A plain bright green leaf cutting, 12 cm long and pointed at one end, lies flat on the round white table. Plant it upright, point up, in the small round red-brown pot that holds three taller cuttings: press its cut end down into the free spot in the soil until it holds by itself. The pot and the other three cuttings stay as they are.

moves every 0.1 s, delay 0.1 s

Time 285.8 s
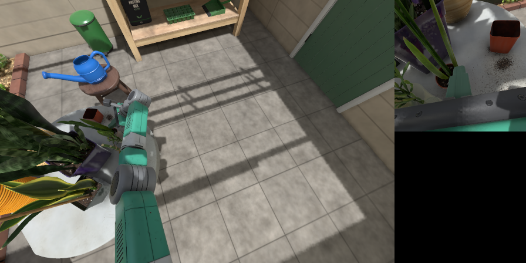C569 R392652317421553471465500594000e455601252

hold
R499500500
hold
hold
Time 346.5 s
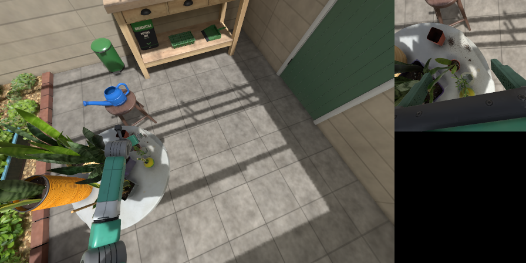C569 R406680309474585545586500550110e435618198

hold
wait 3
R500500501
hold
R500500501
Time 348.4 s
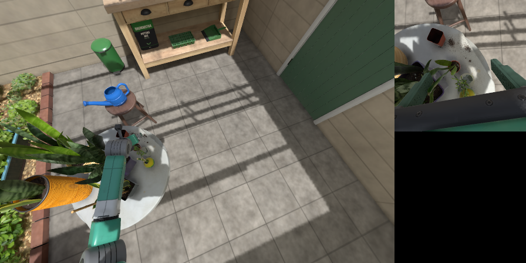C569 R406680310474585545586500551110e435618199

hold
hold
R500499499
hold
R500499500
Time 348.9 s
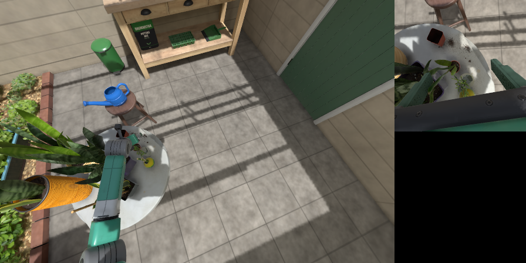C569 R406680310474585545586500551110e435618199

R500498500
R500497500
R499495499
R499492498
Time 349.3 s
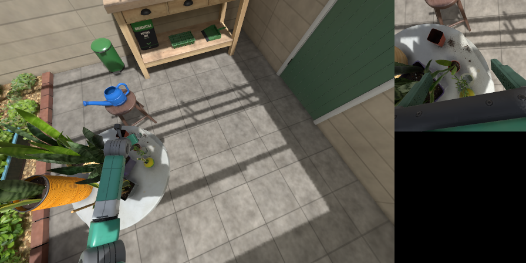C569 R406679310474585545586500550110e434617199

R499489497
R500487497
R500484497e498498496
R501483496e498498496
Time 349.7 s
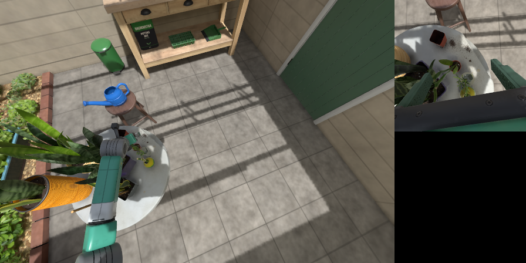C569 R405674309474585545586500551110e433616197

R503483496e497498496
R503484497e497498497
R503487498
R502493499
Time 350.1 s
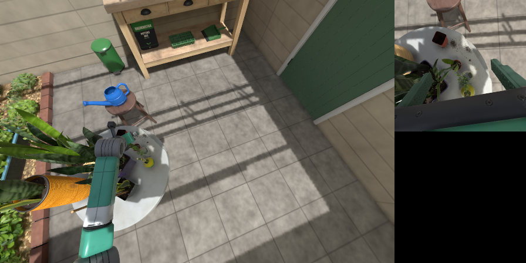C569 R406667307474585545586500551110e432616195

hold
hold
hold
R499505499
R499509498
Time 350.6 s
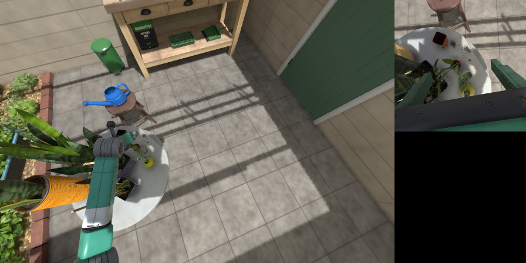C569 R407666307474585545586500550110e432615195

R499511497
R499510498
R499511498
R499511498
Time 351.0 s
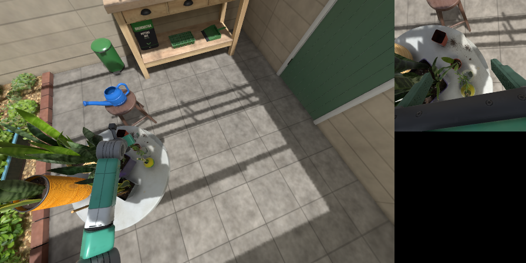C569 R406670306474585545586500550110e433616194

R499511497
R499511498
R500511498e505505500
R500511498e506505500
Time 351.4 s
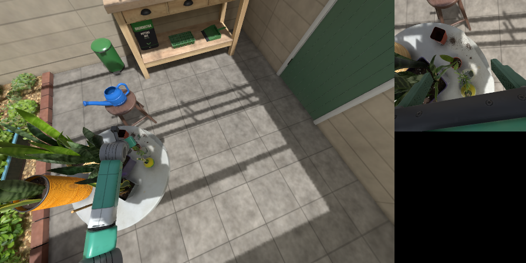C569 R406675305474585545586500550110e434617194

R500511497e505505500
R500511497
R501509498
R500505500
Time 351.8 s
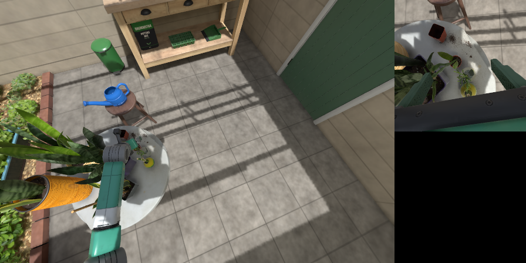C569 R406680304474585545586500550110e436620193

R500503500
R500502500
R500502500
R500500502
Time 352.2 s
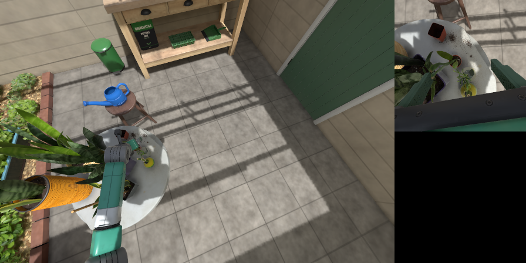C569 R406681304474585545586500550110e436620193

R500500503
R499500503
R499499502
R499499502
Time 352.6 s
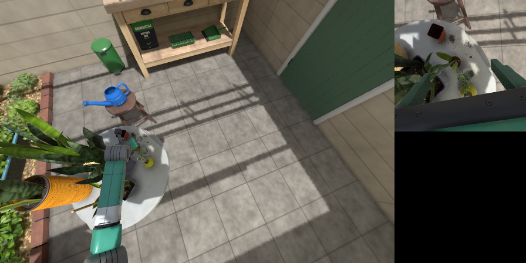C569 R406681305474585545586500550110e436620194

R500499502
R500499503
R500500502
R500500503
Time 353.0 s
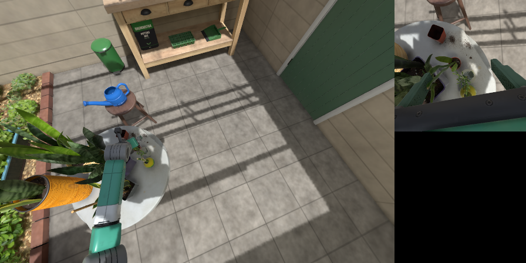C569 R406681306474585545586500550110e436619195

R500500502
R500500502
R500500502
R500499503
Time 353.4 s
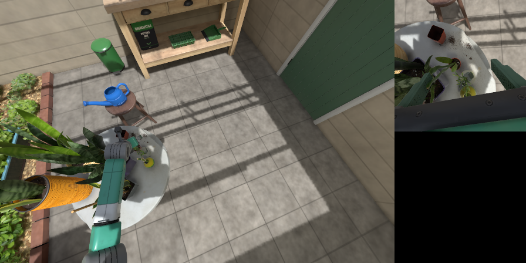C569 R406681307474585545586500551110e435619196

R500499503
hold
R500500502
R500500502
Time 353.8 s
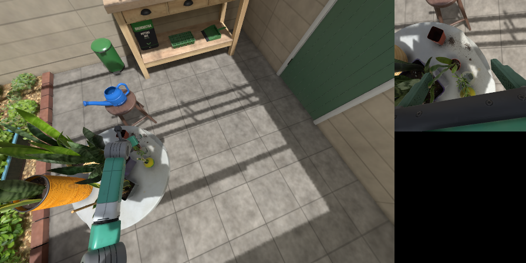C569 R406680308474585545586500550110e435618197

R500500502
R500500502
R500500502
R500500502
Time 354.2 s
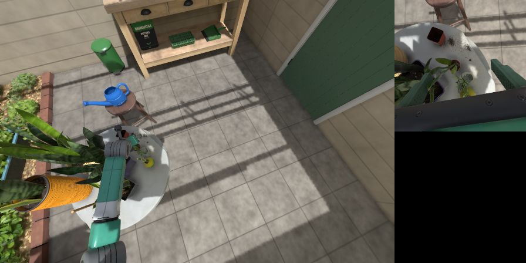C569 R406680309474585545586500551110e435618198

R500500502
R500500502
hold
hold
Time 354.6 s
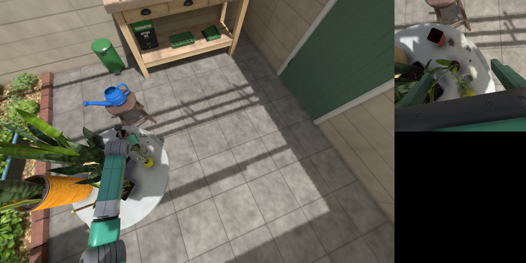C569 R405680310474585545586500551110e435618199

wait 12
R501499500
hold
R500500500
hold
hold
hold
hold
hold
R500500501
hold
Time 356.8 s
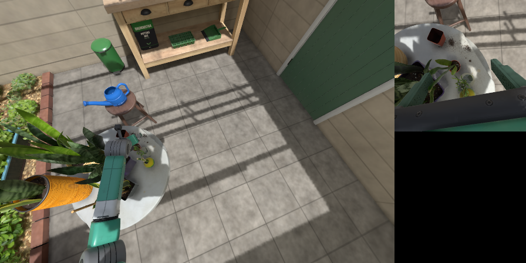C569 R406680310474585545586500551110e435618199

R500500500
hold
hold
hold
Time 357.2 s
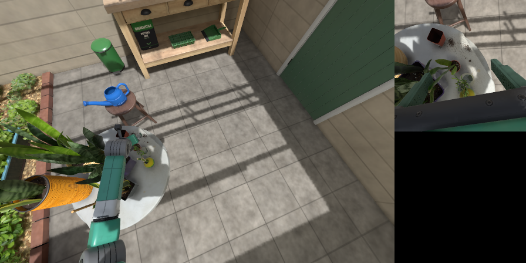C569 R406680310474585545586500551110e435618199

R500499500
R500496500e501497501
R500495500e502495501
hold
hold
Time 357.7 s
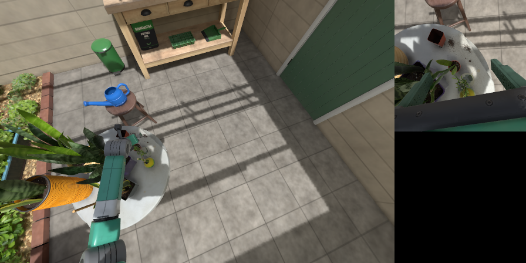C569 R406680310474585545586500550110e435618199

R500500500
hold
hold
hold
R500496499
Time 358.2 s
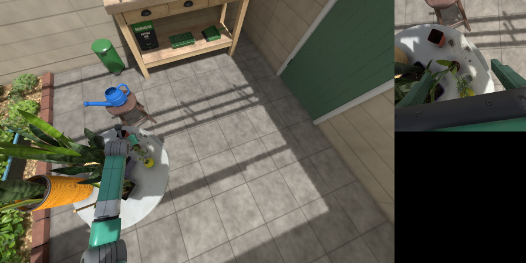C569 R406680310474585545586500550110e435618199

R501492498
R501488497
R501486497
R502485496
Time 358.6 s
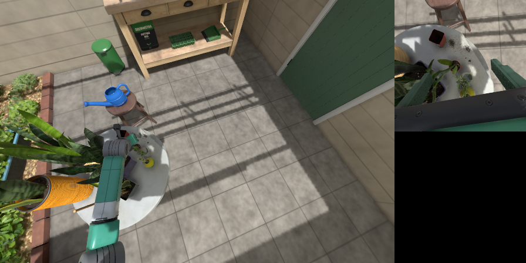C569 R406677309474585545586500550110e434618198

R504487495
R508490495
R509493494e503504494
R509497494e505505494
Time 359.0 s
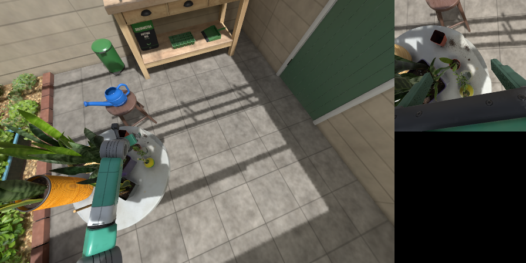C569 R408671307474585545586500550110e433617195

R508501495e504504496
R505503497e503503497
R503503498e502503499
R502502499
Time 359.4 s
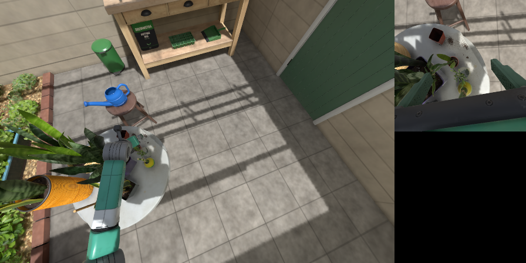C569 R411672305474585545586500551110e435619193

hold
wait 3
R500501499
R501502499
R502502498
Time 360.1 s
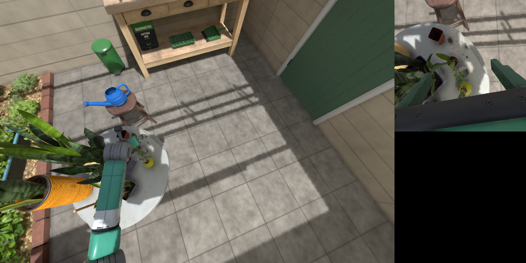C569 R411672305474585545586500550110e435619192

R502502499
R501503499
R501503499
R500502500
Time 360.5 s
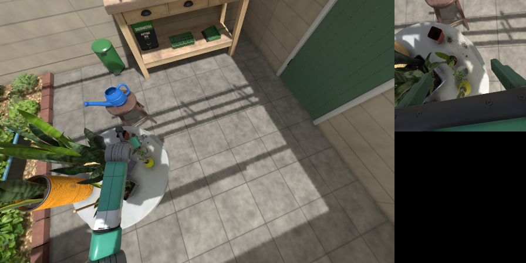C569 R412673304474585545586500550110e436620192

R499500501
R498499502
R498499502
R498500502
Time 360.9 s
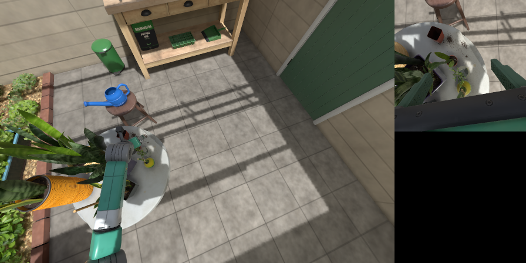C569 R412674304474585545586500550110e436620192

R498500502
R499499502
R499499502
R498500501
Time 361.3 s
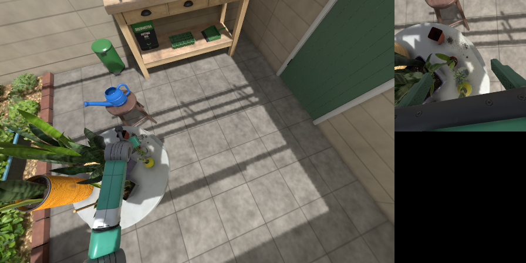C569 R411673305474585545586500550110e435619193

R498500501
R498499502
R499499502
R498499502
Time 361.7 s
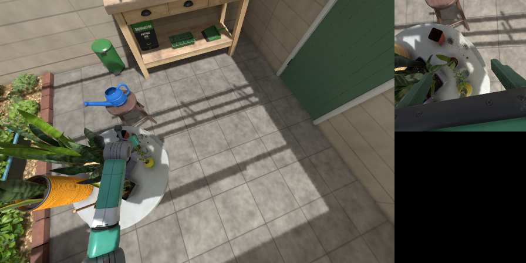C569 R410673306474585545586500550110e435619194

hold
R498499502
R498500502
R498499502
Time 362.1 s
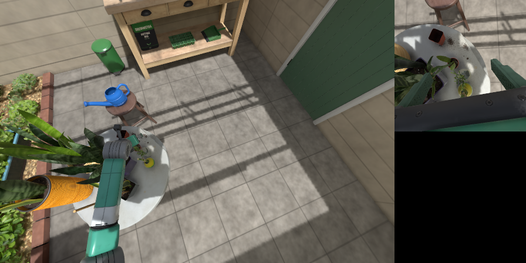C569 R410673307474585545586500550110e434618194

R499500501
R499500502
R498500502
R498500502
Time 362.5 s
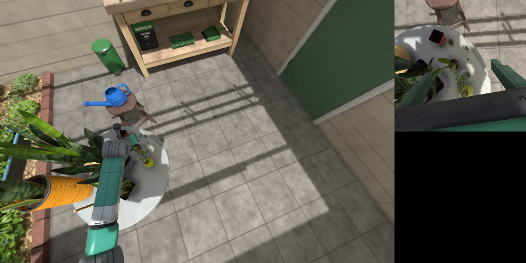C569 R409672308474585545586500550110e434618195

R498500501
R499500501
hold
hold
